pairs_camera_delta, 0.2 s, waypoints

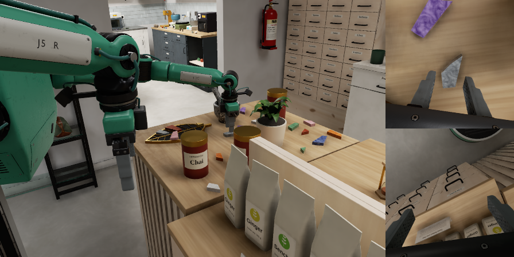R -122 71 572, 5 91 41, -16 -40 90, 110. L 161 -7 1308, 5 91 41, 18 40 -90, 42. Base. Camera 581, -5 -91 -41

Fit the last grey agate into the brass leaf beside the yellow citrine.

R: position x=-1 y=-1 z=+0 rotation rx=+0.0 ry=+0.0 rz=-0.1 | L: position x=+0 y=+4 z=+1 rotation rx=+0.0 ry=-0.5 rz=-0.1 | base forward=+0 left=+0 turn_left=+0.0
